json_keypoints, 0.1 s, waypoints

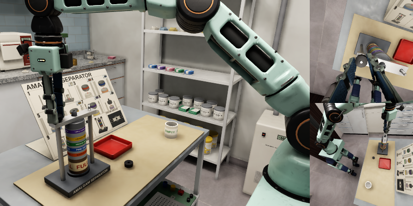R 596 268 252, 1 1 -100, 59 -81 0, 30. Base. Camera 25 579 502, 57 -75 -33, -79 -61 4
{"arm": {"points": [595.6, 266.6, 372.3, 581.7, 287.6, 252.4, 611.2, 247.4, 252.3]}, "base": [0.0, 0.0, 0.000]}

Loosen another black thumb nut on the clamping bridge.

{"arm": {"points": [596.0, 265.6, 372.0, 577.8, 274.9, 252.1, 614.7, 258.7, 252.0]}, "base": [0.1, 0.3, 0.000]}
